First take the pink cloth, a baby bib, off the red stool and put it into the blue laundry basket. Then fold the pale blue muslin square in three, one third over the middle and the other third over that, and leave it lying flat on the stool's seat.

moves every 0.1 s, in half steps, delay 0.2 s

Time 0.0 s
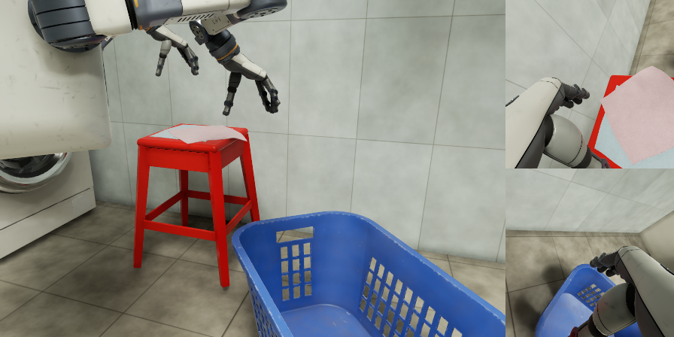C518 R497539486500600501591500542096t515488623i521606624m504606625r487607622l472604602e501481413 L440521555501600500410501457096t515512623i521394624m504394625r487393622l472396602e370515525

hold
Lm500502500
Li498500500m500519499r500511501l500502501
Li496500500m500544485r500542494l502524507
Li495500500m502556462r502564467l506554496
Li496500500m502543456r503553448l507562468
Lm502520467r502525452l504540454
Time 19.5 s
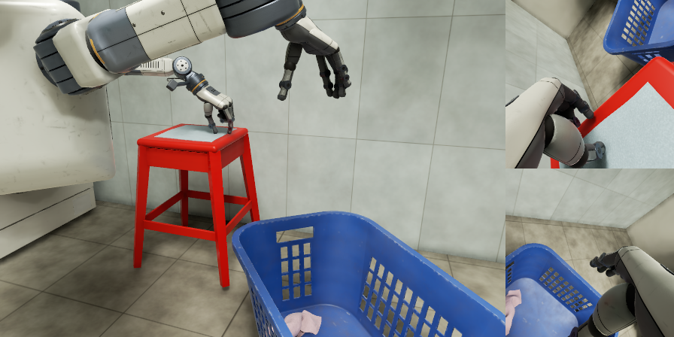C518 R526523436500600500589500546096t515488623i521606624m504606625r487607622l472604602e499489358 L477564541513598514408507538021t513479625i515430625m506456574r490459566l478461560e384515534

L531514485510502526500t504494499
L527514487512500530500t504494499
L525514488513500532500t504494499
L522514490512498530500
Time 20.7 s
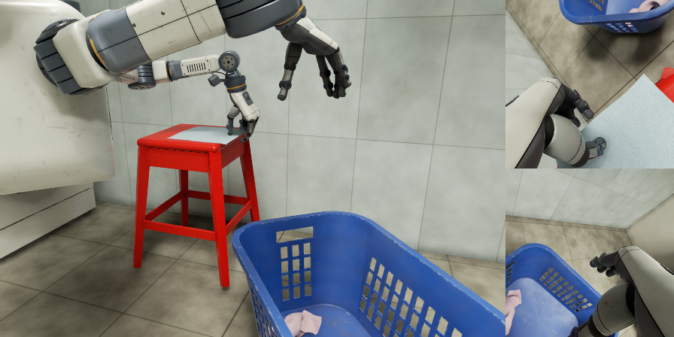C518 R526523436500600500589500546096t515488623i521606624m504606625r487607622l472604602e499489358 L486567537468589532416458535016t517475624i515430625m506456574r490459566l478461560e417521532

hold
L500502500501500502500t499494500i500504500
L498502501505500513500t499496500
L498502501508500523500t499496500
L498502501511500524500t499495500i500504500
L497498502509500520500i500504500
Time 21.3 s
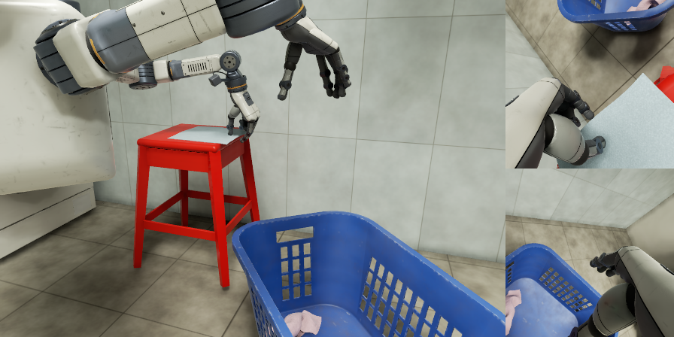C518 R526523436500600500589500546096t515488623i521606624m504606625r487607622l472604602e499489358 L486567537462586534419451533012t516472624i515433625m506456574r490459566l478461560e422521531

L497494502t500496500i500504500
L497492502498500497500t500496500i500504500
L495492503493500483500t500496500i500504500
L495492503491500475500t500496500i500504500
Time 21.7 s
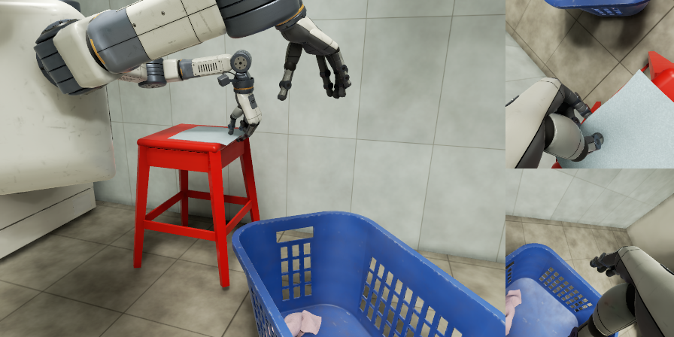C518 R526523436500600500589500546096t515488623i521606624m504606625r487607622l472604602e499489358 L485566537453580538425441531006t515467624i516437625m506456574r490459566l478461560e425520530

L493490504489500472500t499496500i500505500
L492490502487500468500t500496500i501505500
L492492502486500467500t500496500i501505500
L492492502487500468500t500495500i500505500
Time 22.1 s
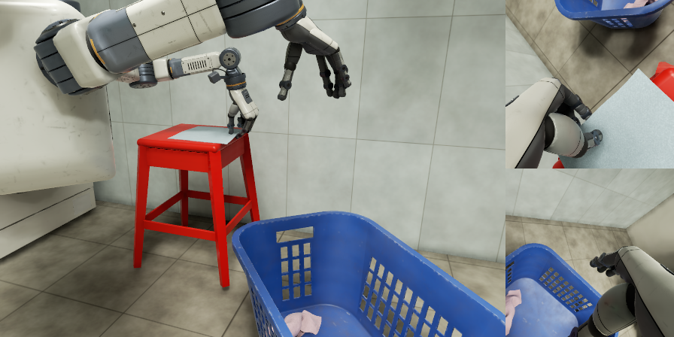C518 R526523436500600500589500546096t515488623i521606624m504606625r487607622l472604602e499489358 L484565538469590531416459535000t515463624i516442626m506456574r490459566l478461560e413521534

L497496502492500482500t500495500i500505500
L500500500497500495500t500494499i501506499
Lt500493499i501507498
Lt500494498i501506498
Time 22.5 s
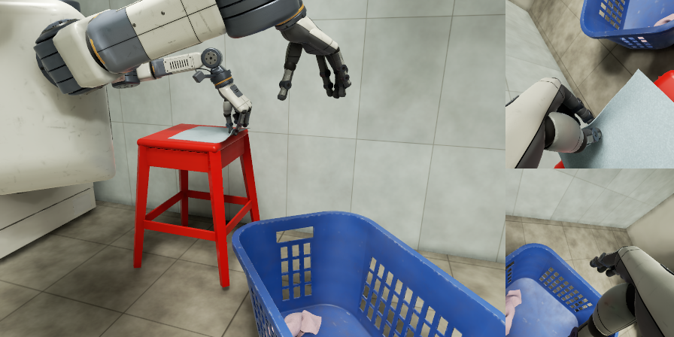C518 R526523436500600500589500546096t515488623i521606624m504606625r487607622l472604602e499489358 L484564538486596524410477537000t515461625i516445626m506456574r490459566l478461560e404521535

Lt501490497i502510497m500500499r500500499l501500499
Lt501487495i502515495m500500497r500500497l501500497
Lt501485494i502516494
Lm500500497r500500497e502516496
Lm500500497r500500497l501499497e505528493
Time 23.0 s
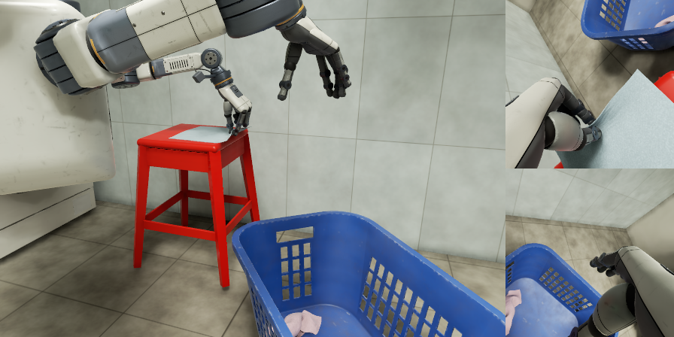C518 R526523436500600500589500546096t515488623i521606624m504606625r487607622l472604602e499489358 L484564538486596524410477537000t515460625i516446626m506456572r490459564l479461558e404521535

L500500500t501485495m500500497e508532491
Lm500500497r500500497e507532489
Lm500500497r500499497l500500498e509534488
Lm500500497l500500498e511534487
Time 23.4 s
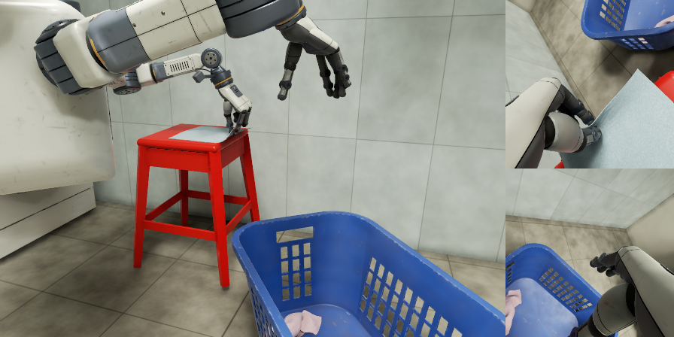C518 R526523436500600500589500546096t515488623i521606624m504606625r487607622l472604602e499489358 L484563538486596524410478537000t515460625i516447626m506456569r490459561l479460555e406527533

Lm500500497r500499497l500500498e516536484
L497494502497500490500m500500497l500499498
L489484504492500477500r500499498e458512499
L482478508487500468500m500499498
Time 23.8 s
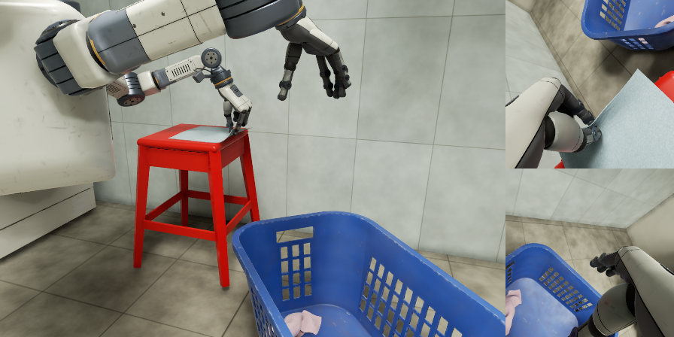C518 R526523436500600500589500546096t515488623i521606624m504606625r487607622l472604602e499489358 L484563538487596524410479537000t515460625i516446626m506456565r490459558l479460553e407534530

L477480508486500467500r500499499l500499499
L475484509486500467500
L472488511486500467500
L468494513486500467500
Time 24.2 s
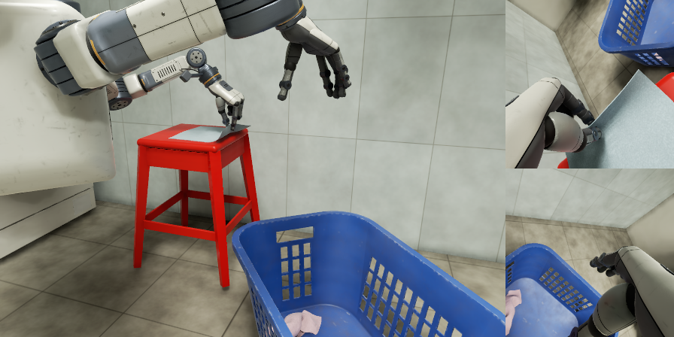C518 R526523436500600500589500546096t515488623i521606624m504606625r487607622l472604602e499489358 L480559539510598515408504538000t515460625i516447626m506455563r490458556l478459551e392534530

L468502513486500467500
L470510512486500467500
L470514512486500467500
L476516511487498468500
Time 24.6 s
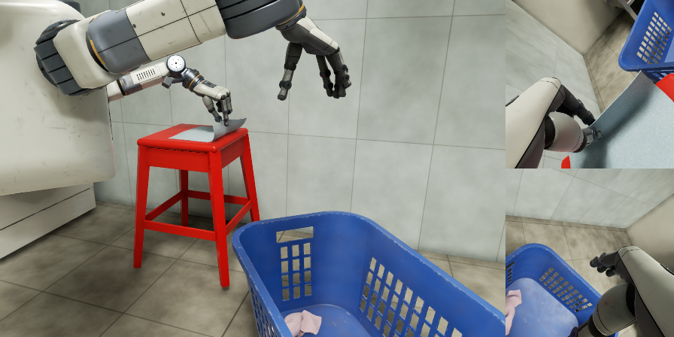C518 R526523436500600500589500546096t515488623i521606624m504606625r487607622l472604602e499489358 L475558541536593504413532537000t515461625i516447626m506455563r490458556l478458551e378539524

L480518509487500468500
L482518505487500468500
L487518505487500468500
L492514502491500475500
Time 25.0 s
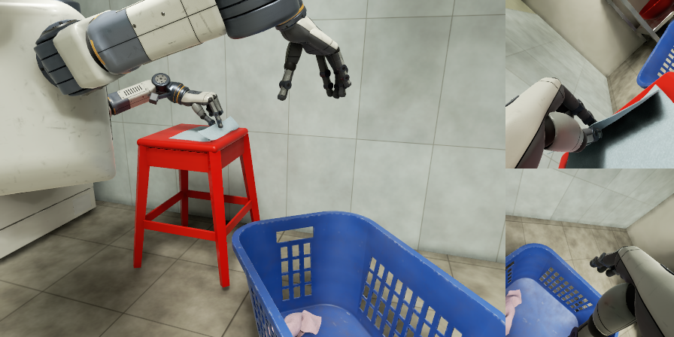C518 R526523436500600500589500546096t515488623i521606624m504606625r487607622l472604602e499489358 L470561543558581495424557531000t515461625i516447626m506455563r490458556l478458551e376552513

L498506501496500489500
hold
hold
hold
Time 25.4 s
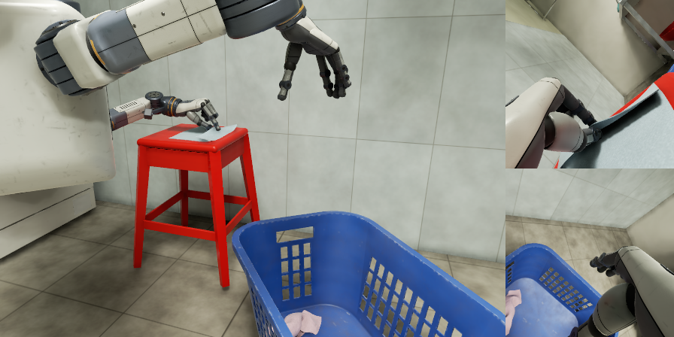C518 R526523436500600500589500546096t515488623i521606624m504606625r487607622l472604602e499489358 L469563544569572491433569528000t515461625i516447626m506455563r490458556l478458551e378556509

hold
L498498501501500502500t501485495i502513496
L497496502501500506500t500493497i501505498m500500502r500501502l500501501
L497496502505500518500t500506499i500492500m500501506r500501504l500501503
L498496501512500530500t500514499i499481501m500503509r500502508l500501505
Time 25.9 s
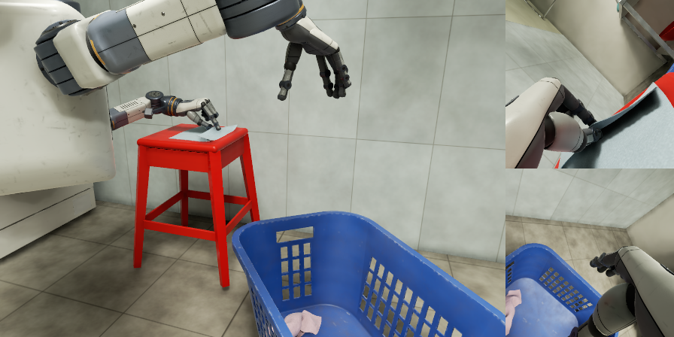C518 R526523436500600500589500546096t515488623i521606624m504606625r487607622l472604602e499489358 L469562544568573491432568528000t515461625i516447626m506455563r490458556l478459551e378555510

L497496499514500533500t500516499i499480500m500501505l501501505
L497500499515500535500t500512500i499488500m500500502l501501503
L497500502515500535500i499497499m500500502r500500502l500500502
L495502503513500534500m500500502r500500502l500500502
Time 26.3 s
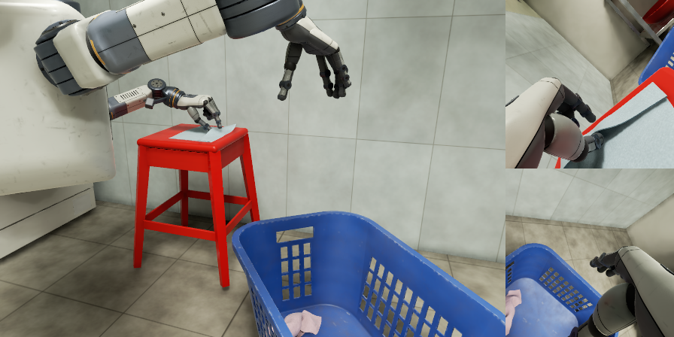C518 R526523436500600500589500546096t515488623i521606624m504606625r487607622l472604602e499489358 L468562544551586498419549533014t515473624i516430626m506457571r490460563l478460556e374546518

L497502502513500534500t500503500m500500502
L496502500514500533500t500503500i500501500m500499502
L492502502514500533500t500502500l500500501
L489502504514502533500t500499500
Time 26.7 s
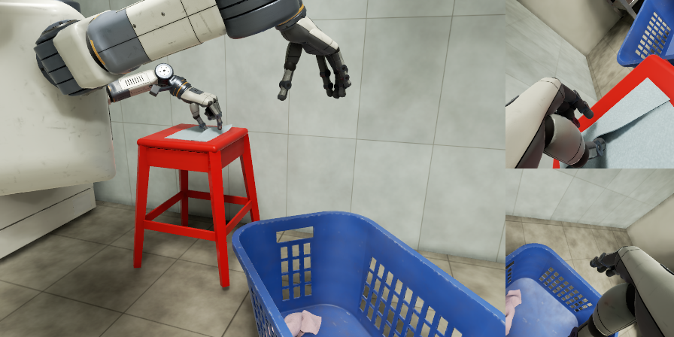C518 R526523436500600500589500546096t515488623i521606624m504606625r487607622l472604602e499489358 L466563545526596508410522537018t515477624i515429626m506457572r490460566l478460558e375534525

L483498507511500528500m500500501
L475494512508500523500
L463488516505500513500l501501501
L454484519
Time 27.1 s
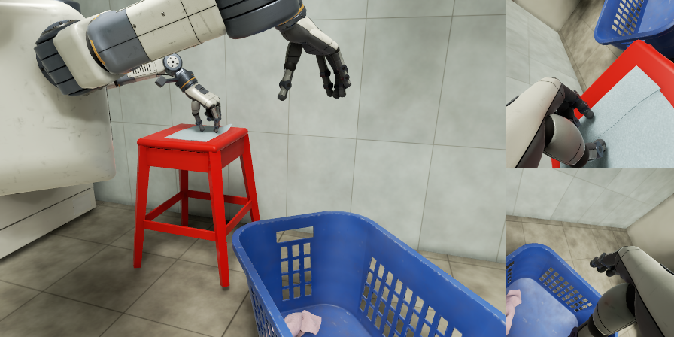C518 R526523436500600500589500546096t515488623i521606624m504606625r487607622l472604602e499489358 L462563546504598517407497538018t515477624i515430626m506457574r490460566l478460559e377524530

L449484520
L446484522501500502500
L446488522
L447494521
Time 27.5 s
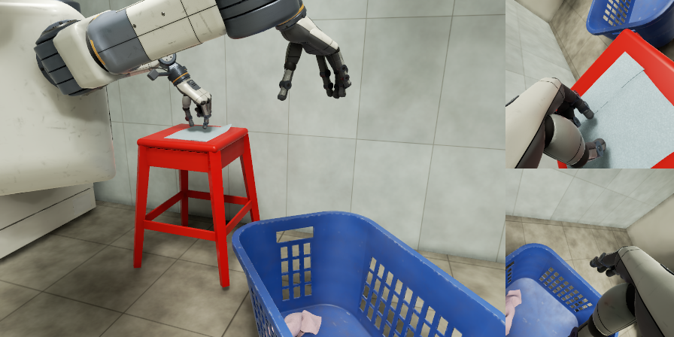C518 R526523436500600500589500546096t515488623i521606624m504606625r487607622l472604602e499489358 L452560551500598519408493538018t515476624i515430626m506457574r490460566l479461560e372526527

L457498517
L468500513
L483502507
hold
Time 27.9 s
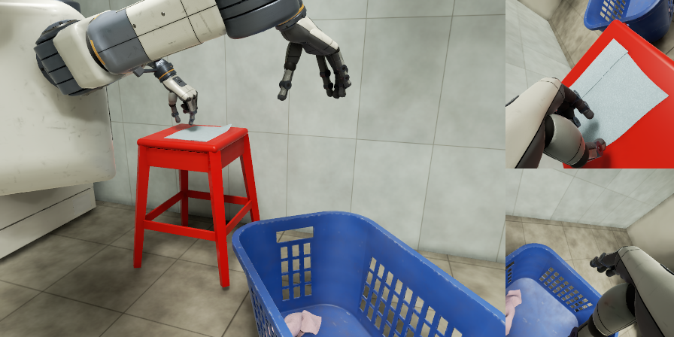C518 R526523436500600500589500546096t515488623i521606624m504606625r487607622l472604602e499489358 L441558555499598519408492538018t515476624i515430626m506457574r490460566l479461560e369531523

hold
hold
L506512494500494500500
L510524490500490500500
L508526493
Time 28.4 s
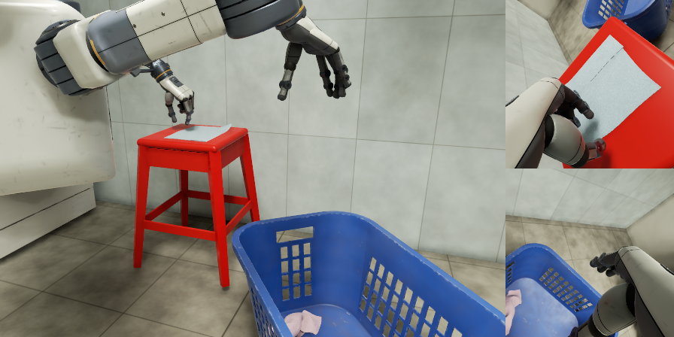C518 R526523436500600500589500546096t515488623i521606624m504606625r487607622l472604602e499489358 L440559556499598520408492537018t515476624i515430626m506457574r490460566l479461560e369532523

L502520499500498500500
L500514500
L500510500
hold
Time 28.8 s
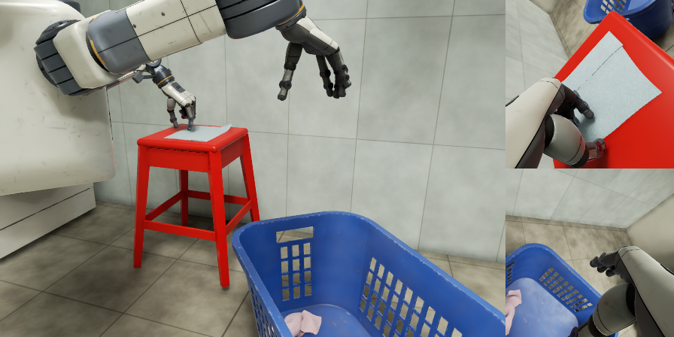C518 R526523436500600500589500546096t515488623i521606624m504606625r487607622l472604602e499489358 L441564554498598519406492533018t515476624i515430626m506457574r490460566l479461560e368534522

hold
L489506504
L478504506
L466504510
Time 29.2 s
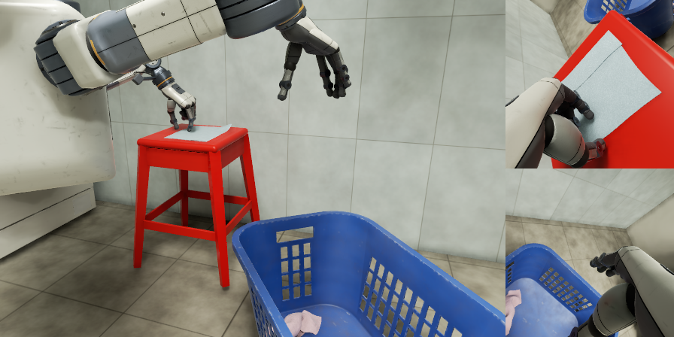C518 R526523436500600500589500546096t515488623i521606624m504606625r487607622l472604602e499489358 L441564555499598519406492533018t515476624i515430626m506457574r490460566l479461560e368535521

L460504514499500503500
L456504516
L455504514
L453506515498500497500
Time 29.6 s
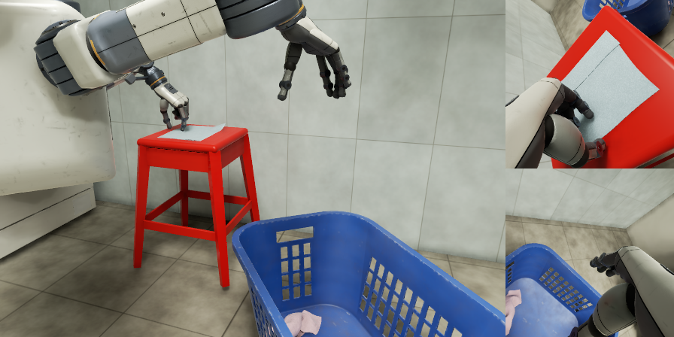C518 R526523436500600500589500546096t515488623i521606624m504606625r487607622l472604602e499489358 L433564557499598519406492533018t515476624i515429626m506457574r490460566l479461560e366537519

L453508515496500489500i500501499
L460510514492500482500
L466510513490500474500
L471510510489500469500
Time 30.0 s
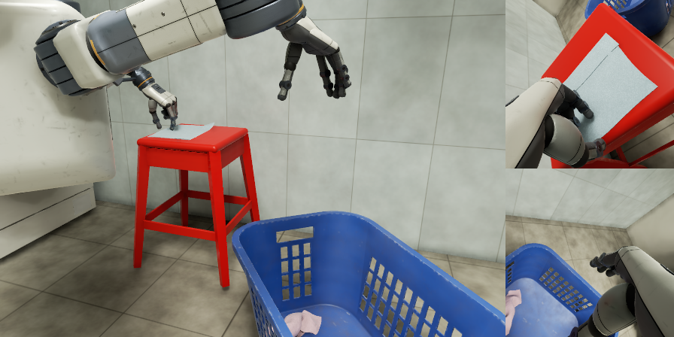C518 R526523436500600500589500546096t515488623i521606624m504606625r487607622l472604602e499489358 L424565560508598516406502533018t515476624i515429625m506457574r490460566l479461560e364541514

L473512509489500469500i500502500
L477512508488500470500
L481510506488500470500
L484510504490500474500i501503500
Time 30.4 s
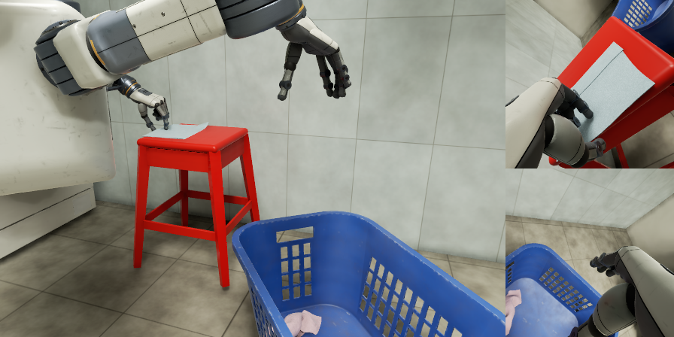C518 R526523436500600500589500546096t515488623i521606624m504606625r487607622l472604602e499489358 L419566562531595508409527532018t515476624i515429625m506457574r490460566l479461560e365546511

L489508504494500481500
L492502502496500489500
hold
L500498500i500503500
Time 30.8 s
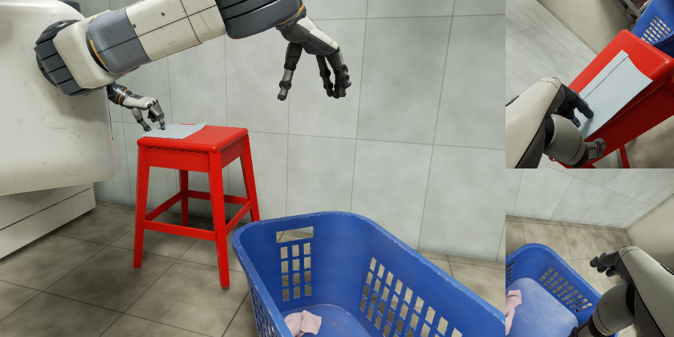C518 R526523436500600500589500546096t515488623i521606624m504606625r487607622l472604602e499489358 L417567563545589502415542530018t515476624i515429625m506457574r490460566l479461560e366548510

hold
hold
hold
hold
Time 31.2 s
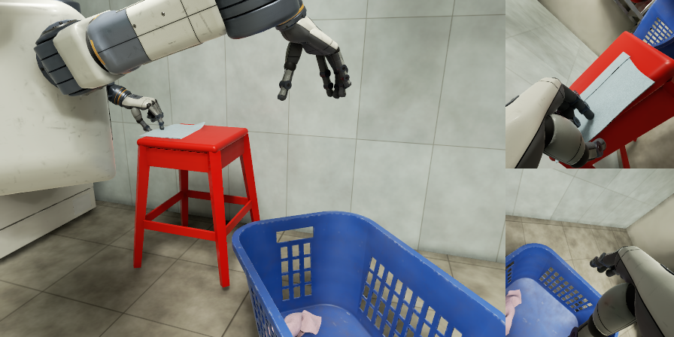C518 R526523436500600500589500546096t515488623i521606624m504606625r487607622l472604602e499489358 L417567563545589502415543530017t515476624i515432625m506457574r490460566l479461560e366548510

hold
L506502499i499500500
L514506497
L515506494i500499500
L513504495
hold
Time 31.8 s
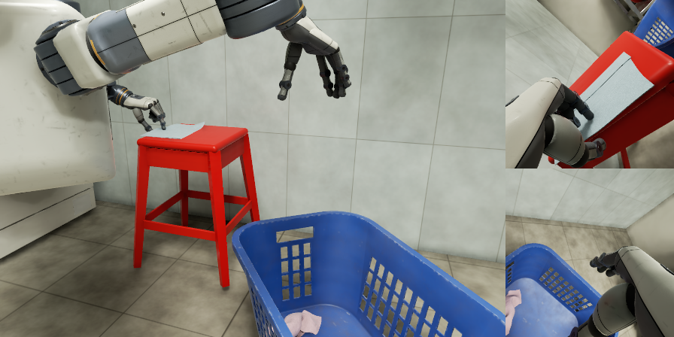C518 R526523436500600500589500546096t515488623i521606624m504606625r487607622l472604602e499489358 L419567562545589502415543530017t515476624i515431625m506457574r490460566l479461560e367549509

L503504498
L502498499i500499500
L500494500
L489494504
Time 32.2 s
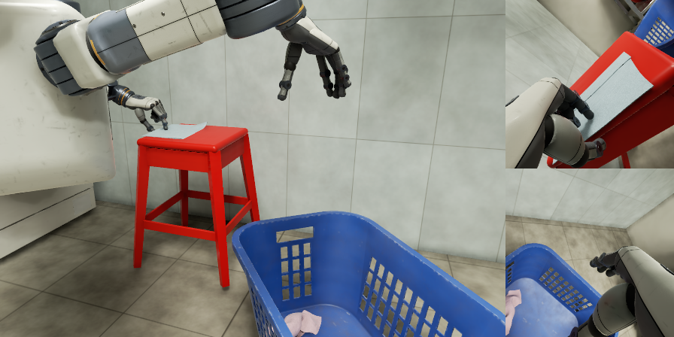C518 R526523436500600500589500546096t515488623i521606624m504606625r487607622l472604602e499489358 L421567562545589502415543530018t515476624i515431625m506457574r490460566l479461560e367549509

L476496507
L482502505
L495506503
hold
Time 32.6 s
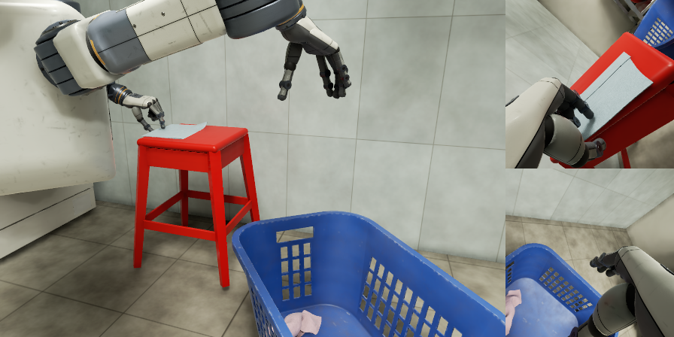C518 R526523436500600500589500546096t515488623i521606624m504606625r487607622l472604602e499489358 L417567563545589502415543530018t515476624i515430625m506457574r490460566l479461560e366548510

hold
hold
L502500499496500489500t500496500i500504500
L503502498492500474500
L503502498491500473500t500496500i500504500
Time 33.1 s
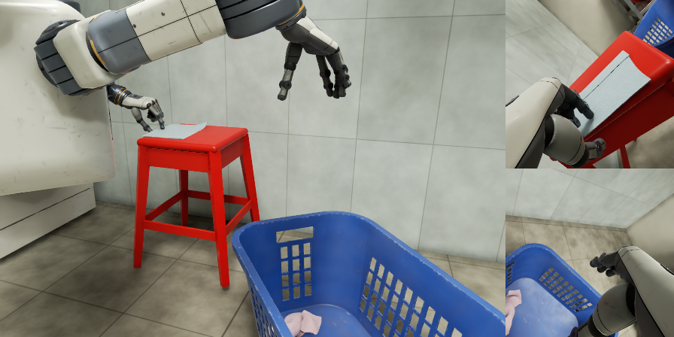C518 R526523436500600500589500546096t515488623i521606624m504606625r487607622l472604602e499489358 L417567563546589502415543530018t515476624i515430625m506457574r490460566l479461560e367549510

L502498499493500479500t500496500i500505500
L503496498
L504494500500500504500t500496500i500505500
L506490499505500518500i500505500e486488499
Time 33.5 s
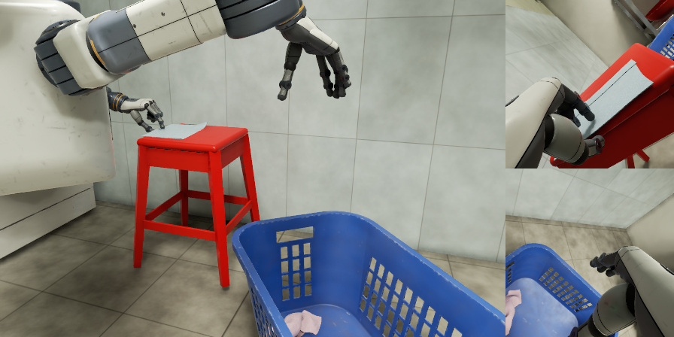C518 R526523436500600500589500546096t515488623i521606624m504606625r487607622l472604602e499489358 L418567562561579497424559527010t515471624i515435625m506457574r490460566l479461560e369551510

L505490497509500525500t499497500i500505500e479484500
L508490498511500528500t500496500i501505500
L508490498511500531500i501505500
L508490498512500533500t500496500i501505500
